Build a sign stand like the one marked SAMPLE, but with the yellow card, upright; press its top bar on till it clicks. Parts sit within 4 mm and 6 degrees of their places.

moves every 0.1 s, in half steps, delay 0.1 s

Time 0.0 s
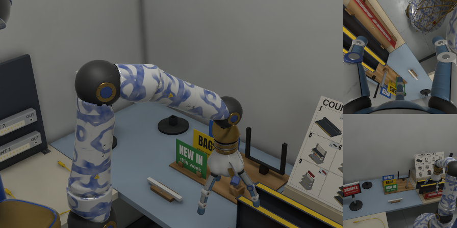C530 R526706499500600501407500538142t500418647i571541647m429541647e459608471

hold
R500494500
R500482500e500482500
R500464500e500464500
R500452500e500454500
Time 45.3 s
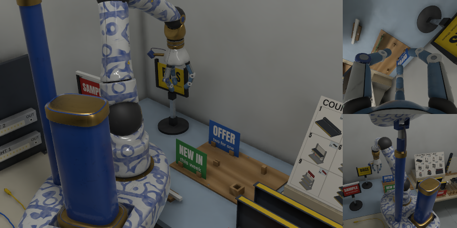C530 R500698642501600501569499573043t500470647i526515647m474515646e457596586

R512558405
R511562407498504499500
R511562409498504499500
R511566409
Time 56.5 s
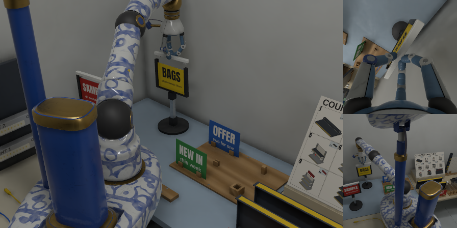C530 R496687689496600496565505576007t500485644i506508642m496509641e464631618

hold
R500502500502502499500
R498506499505504497500
R497508497505504497500
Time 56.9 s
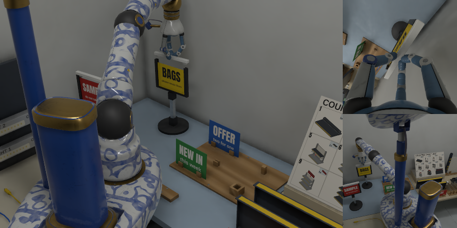C530 R495687689497600498566504575007t500485644i506508642m496509641e463631618

R497510497505504497500
R499510498503504497500
R499508498
R500510500
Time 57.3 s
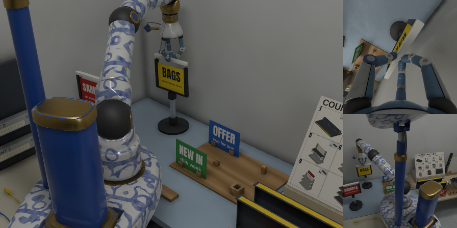C530 R495689689499600500568501573007t500485644i506508642m496509641e459627616

R500512500
R500510500
R500510500
hold
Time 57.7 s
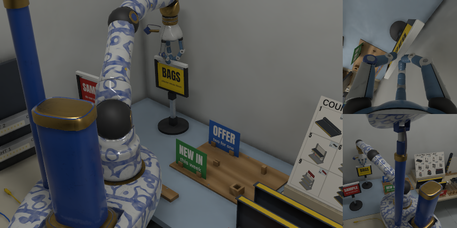C530 R495691689499600500568501573007t500485644i506508642m496509641e459628616

R500500500
hold
hold
hold
hold
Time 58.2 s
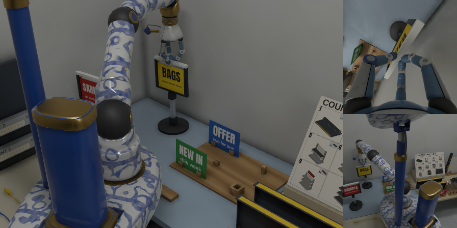C530 R495691689499600500568500573007t500485644i506508642m496509641e459628616

hold
R500506500
R501514498
R501520498
R500526500500500500500
Rm528477469
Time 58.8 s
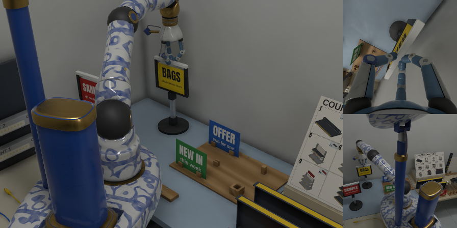C530 R495692689499600501568500573007t500485644i506509642m496509641e459627616

hold
R501524502
hold
R502522501
R502516501t500532478
R501510502t500531479i471478470m527478471
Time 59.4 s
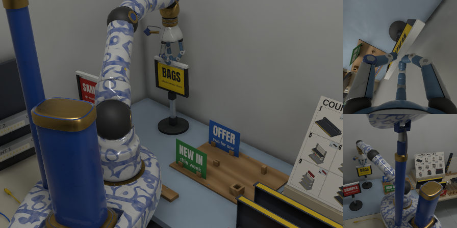C530 R495692689499600502568499573007t500486644i506509642m496509641e458627616

R499506502t500529482i473479474m525479475
R500502500t500522488i479484483m519485483
Rt500508496i492494495m507494495
Rt500500499i499500500m501500500
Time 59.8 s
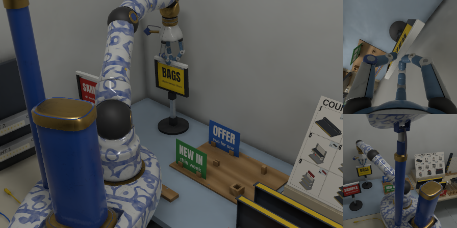C530 R495692689499600501568500573007t500485644i506509642m496509641e458627616

Rt500499500i501501500m500501500
Rt500499499m499501499
Rt500499499i501500499m499500499
Rt500498499i502501499m498500499
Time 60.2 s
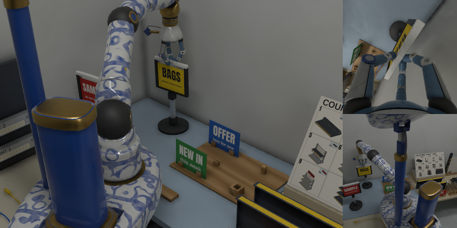C530 R495692689499600501568500573013t500483644i508510643m494511642e459627616

Rt500498500
Rt500498500
Rt500499500
R500496500t500496501i507502502m492503502
R500480500t500489502i515505503m484505504
R499460498t500483503i520507504m478507505
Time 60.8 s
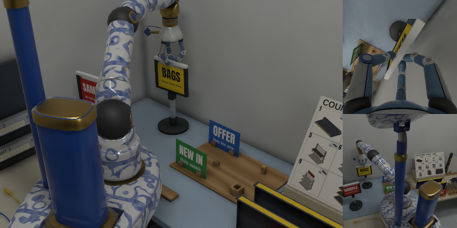C530 R495692689499600501568500573018t500479644i511512642m491512642e458627616

R486444483t500480502i521509503m478509503
R470438468i516507502m483507502
R450446450t500492500
R443464441i505502500
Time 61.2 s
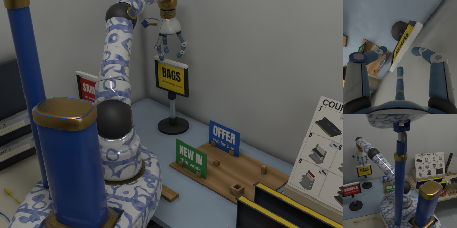C530 R492682686499600501568500573064t500458647i534520646m467520646e456621612

R449476447
R462484459m498501500
R481492480
hold
